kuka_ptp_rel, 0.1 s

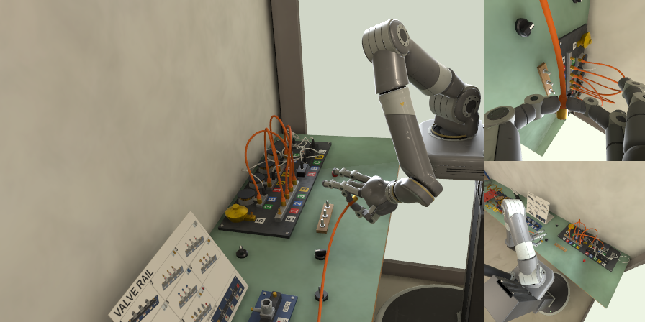R joints -44 45 35 129 133 -102 14, 354 262 179, 74 -44 -51, 53 -9 84, 7, tips 0 -18 157, 30 95 176, 0 12 160, -30 100 175. Torso joints 878. Base. Camera 176 1547 1019, 33 -83 -46, -94 -31 -12

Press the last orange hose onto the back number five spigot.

PTP_REL {A1 -2.41, A2 -0.98, A3 -2.16, A4 1.99, A5 -0.95, A6 0.08, A7 7.40}
GRIP(0.0)
